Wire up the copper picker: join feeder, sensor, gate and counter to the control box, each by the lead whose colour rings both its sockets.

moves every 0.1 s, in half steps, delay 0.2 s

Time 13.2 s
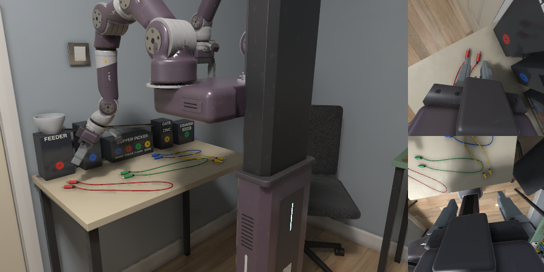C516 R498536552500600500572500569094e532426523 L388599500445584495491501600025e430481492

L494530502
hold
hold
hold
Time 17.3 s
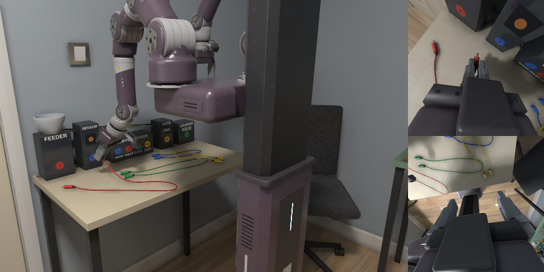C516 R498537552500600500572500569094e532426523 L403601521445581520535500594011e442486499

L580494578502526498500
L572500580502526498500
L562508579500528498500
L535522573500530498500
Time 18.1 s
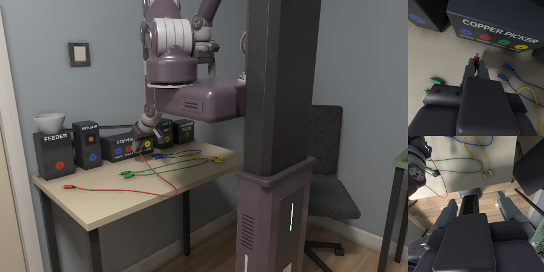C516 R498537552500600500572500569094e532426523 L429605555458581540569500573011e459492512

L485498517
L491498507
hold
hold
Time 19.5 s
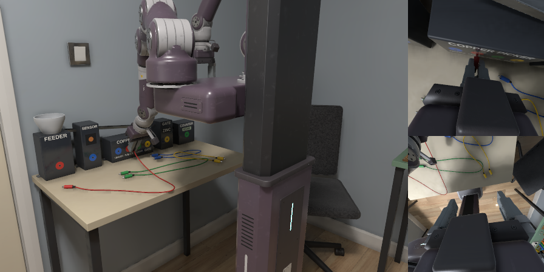C516 R498537552500600500572500569094e532426523 L422607563459581542572500570011e455497513

L480496521
L478494520
L478494522
hold
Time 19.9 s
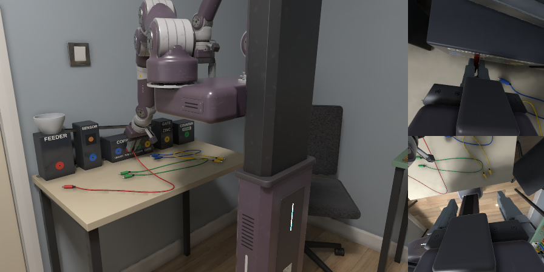C516 R499536552500600501572500569094e532426523 L421607565460583540572500570011e453497514

hold
L487494513
L494494506
L500496500
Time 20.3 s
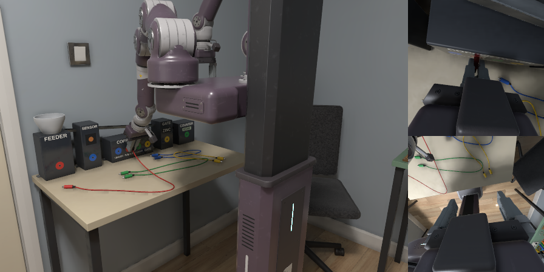C516 R499536551500600501572500569094e532426523 L421607565461583540572500570011e453497514

L502496496
L502496496
hold
hold
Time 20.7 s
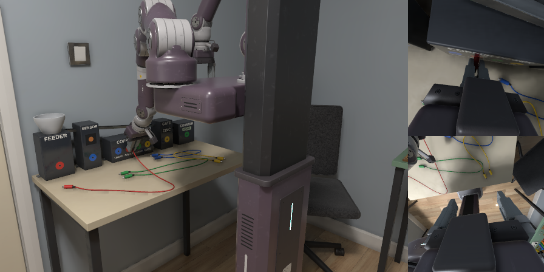C516 R498537552500600500572500569094e532426523 L421607565460581541572500570011e454497513

hold
L502496496500500500515
hold
hold
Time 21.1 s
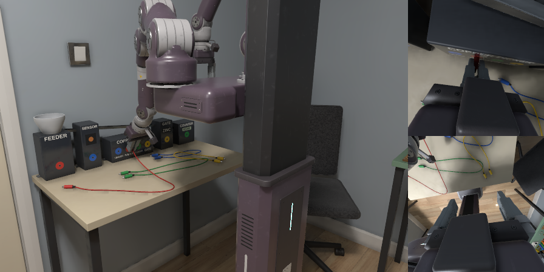C516 R498537552500600500572500569094e532426523 L421607565459581542572500570011e454497513

hold
L502496496
L509474487
L514452471500498500500
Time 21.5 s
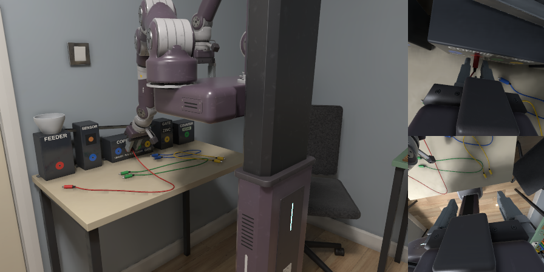C516 R498537552500600500572500569094e532426523 L421607564459581542572500570026e454497513

L506446448500490500500
L491454429500482500500
L470472416500476500500
L453492408500472500500
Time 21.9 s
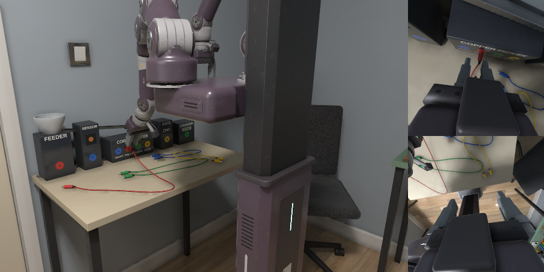C516 R498537552500600500572500569094e532426523 L423598556458581540568500573026e455487511

L445500408500470500500
L443502406500468502500
L445502404498468502500
L447502406498468500500
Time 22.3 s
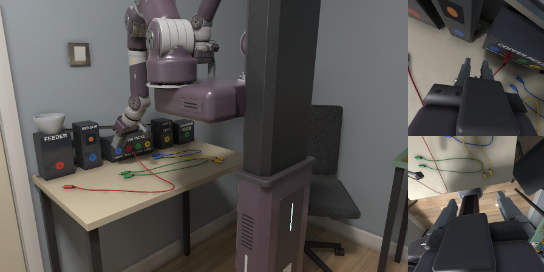C516 R498537552500600500572500569094e532426523 L412596537451581531552499585026e450482505

L447502406500468500500
L447502406500468502500
L447504408498468502500
L447508408498468500500
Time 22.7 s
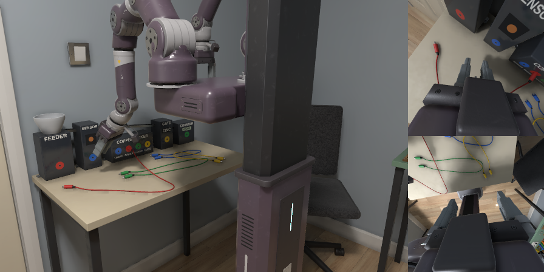C516 R498537552500600500572500569094e532426523 L400597517445582518531499595026e441482497

L454518416500470500500
L461530425500472502500
L472538442498476502500
L483536459498482500500
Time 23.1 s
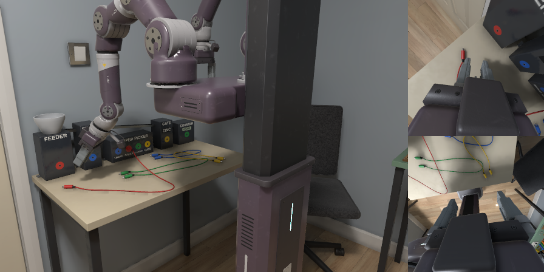C516 R498537552500600500572500569094e532426523 L389600499443582506509499600026e431484489

L494520477500490500500
hold
hold
hold
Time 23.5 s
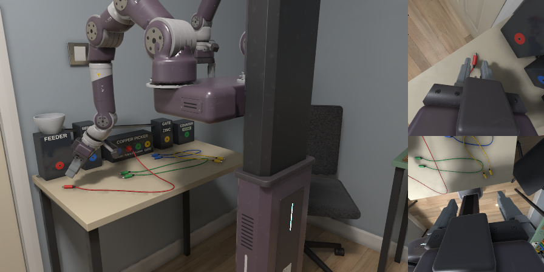C516 R498537552500600500572500569094e532426523 L385606491442582499498500600026e427491486

hold
L494524500500502500500
L488546499
L488548499
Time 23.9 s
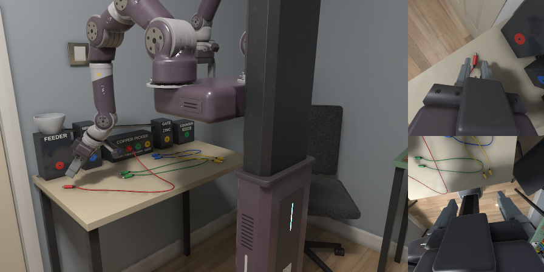C516 R498536552500600500572500569094e532426523 L385607492442582499498500600026e427491486

L492540499
L498526498
L502514498
L502504500
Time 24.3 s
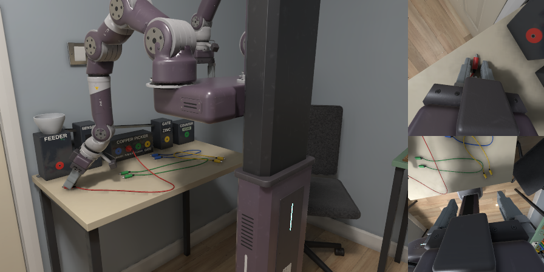C516 R498537552500600500572500569094e532426523 L383617491442582499498500600026e425501486

hold
hold
L502504500500502500474
hold
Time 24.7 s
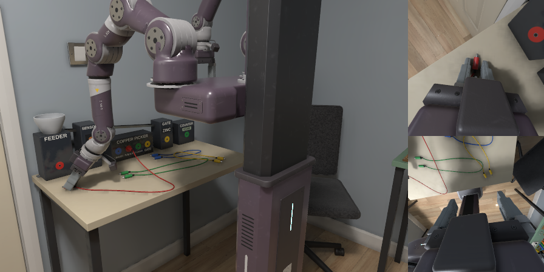C516 R498537552500600500572500569094e532426523 L383618491442581499498500600026e425502486

hold
hold
hold
hold
L500476498500508498500
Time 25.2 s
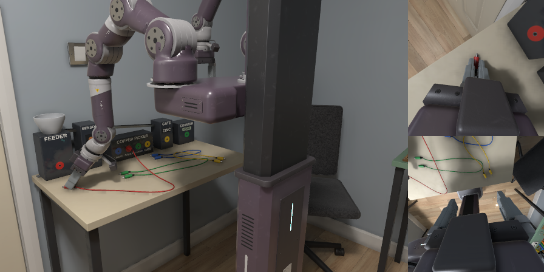C516 R498537552500600500572500569094e532426523 L383618492441581500499500600011e425503486

L500448500500516498500
L500434504500522500500
L500434504500528500500
L497450508500532500500
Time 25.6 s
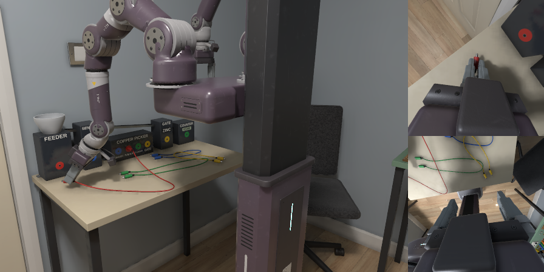C516 R498537552500600500572500569094e532426523 L383611492442582504507500600011e424497484

L495470514500532500500
L495484516500534500500
L495488518500536500500
L495490516502536500500
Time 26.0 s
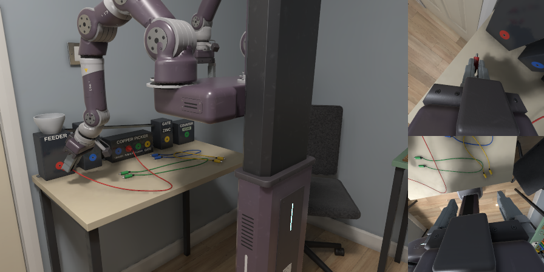C516 R498536552500600500572500569094e532426523 L382602494445582518531500595011e424487479

L495492518502534500500
L490500521502532500500
L486510525500532500500
L480526531500530500500
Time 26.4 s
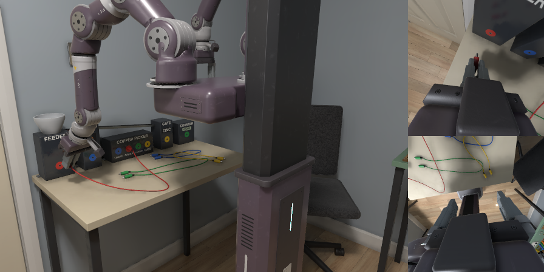C516 R498536552500600500572500569094e532426523 L380601498452582532555500584011e421486474

L473534534500524500500
L476524530500514500500
L480508527502506500500
L482498521
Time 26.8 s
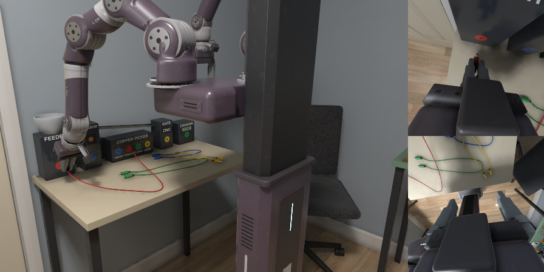C516 R498537552500600500572500569094e532426523 L375607505459582540570500571011e417492473

L485496517
hold
L500500502
hold
